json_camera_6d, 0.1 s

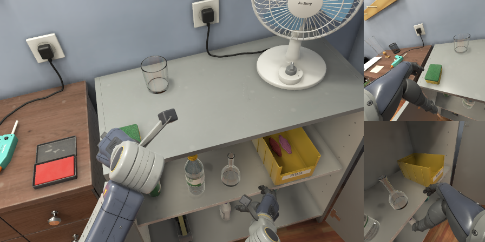R 224 253 1033, -32 5 95, 82 -47 31, 89, tips 15 -5 124, 24 98 126, 7 99 125, -10 40 66, -22 39 60. L -109 72 730, 19 34 92, 78 52 -36, 96, tips 15 12 123, 21 -106 124, 4 -106 125, -13 -107 122, -28 -104 102. Camera 1479, -10 -66 -74
{"right": {"position": [0.224, 0.253, 1.033], "rotation": [-0.466, -0.878, -0.108, 0.824, -0.475, 0.308], "gripper": 0.089, "thumb": [0.015, -0.005, 0.124], "index": [0.024, 0.098, 0.126], "middle": [0.007, 0.099, 0.125], "ring": [-0.010, 0.040, 0.066], "little": [-0.022, 0.039, 0.060]}, "left": {"position": [-0.109, 0.072, 0.730], "rotation": [0.601, -0.782, 0.166, 0.776, 0.520, -0.357], "gripper": 0.096, "thumb": [0.015, 0.012, 0.123], "index": [0.021, -0.106, 0.124], "middle": [0.004, -0.106, 0.125], "ring": [-0.013, -0.107, 0.122], "little": [-0.028, -0.104, 0.102]}}

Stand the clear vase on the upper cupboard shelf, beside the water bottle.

{"right": {"position": [0.231, 0.267, 1.015], "rotation": [-0.466, -0.879, -0.104, 0.826, -0.474, 0.306], "gripper": 0.089, "thumb": [0.015, -0.006, 0.125], "index": [0.024, 0.098, 0.125], "middle": [0.006, 0.099, 0.125], "ring": [-0.010, 0.040, 0.066], "little": [-0.022, 0.039, 0.060]}, "left": {"position": [-0.109, 0.072, 0.730], "rotation": [0.601, -0.782, 0.166, 0.776, 0.520, -0.357], "gripper": 0.096, "thumb": [0.015, 0.012, 0.123], "index": [0.021, -0.106, 0.124], "middle": [0.004, -0.106, 0.125], "ring": [-0.013, -0.107, 0.122], "little": [-0.028, -0.104, 0.102]}}
